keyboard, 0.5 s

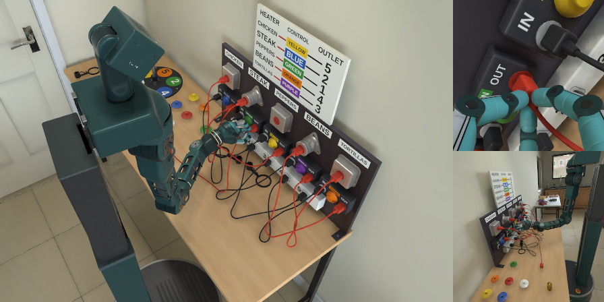R 101 1123 1156, 75 40 53, -32 92 -23, 7, tips 0 -9 150, 11 6 151, -11 7 151. Base. Camera 1308, 1 73 68, 100 -1 0

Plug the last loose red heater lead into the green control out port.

> a4 f1 s3 x7 thumb 0 2 -2 index -3 -2 -2 middle 3 -2 -2
